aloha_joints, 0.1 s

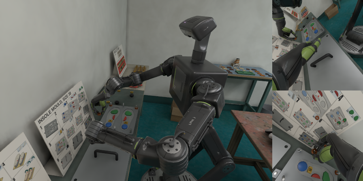R joints 56 25 -61 101 25 -95 68, 540 -97 111, 0 -1 -100, 98 -20 0, 16, tips 15 25 125, 24 57 126, 6 53 125, -10 41 63, -21 40 57. L joints 69 48 -79 85 112 -70 -74, 464 183 82, 0 -1 -100, 21 98 -1, 0, tips 65 -95 79, 23 -80 105, 5 -84 111, -13 -78 106, -31 -68 91. Torso joints 434. Base. Camera 417 799 699, -10 -89 -44, -99 9 5
[1.201, 0.836, -1.376, 1.489, 1.955, -1.229, -1.288, 0.00, 0.065, -0.095, 0.079, 0.023, -0.080, 0.105, 0.005, -0.084, 0.111, -0.013, -0.078, 0.106, -0.031, -0.068, 0.091, 0.975, 0.432, -1.066, 1.756, 0.439, -1.654, 1.185, 0.16, 0.015, 0.025, 0.125, 0.024, 0.057, 0.126, 0.006, 0.053, 0.125, -0.010, 0.041, 0.063, -0.021, 0.040, 0.057, 0.434, 0.000, 0.000, 0.000]

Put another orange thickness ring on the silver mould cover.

[1.199, 0.835, -1.376, 1.489, 1.954, -1.227, -1.289, 0.00, 0.065, -0.096, 0.079, 0.023, -0.080, 0.105, 0.004, -0.085, 0.111, -0.013, -0.078, 0.106, -0.032, -0.069, 0.091, 0.977, 0.320, -1.132, 1.687, 0.386, -1.661, 1.252, 0.01, 0.016, 0.030, 0.124, 0.023, 0.055, 0.125, 0.006, 0.051, 0.124, -0.010, 0.041, 0.063, -0.021, 0.040, 0.056, 0.434, 0.000, 0.000, 0.000]
